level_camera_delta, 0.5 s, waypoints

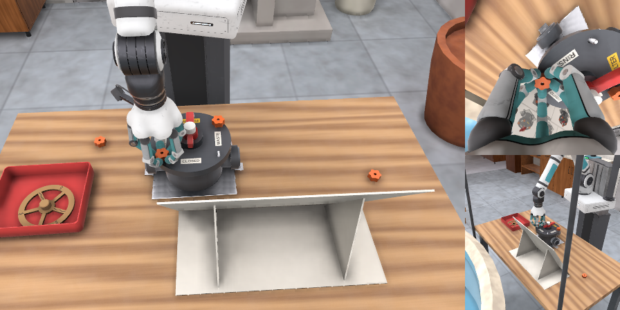R -147 600 514, 0 100 0, 100 0 -1, 21, tips 0 -18 146, 18 -6 147, 11 14 146, -12 15 146, -18 -5 146. Camera 724, 1 76 65, 100 -1 0

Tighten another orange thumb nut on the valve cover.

R500500500500620500485t500520487i470510479m483477481r517477481l528506481
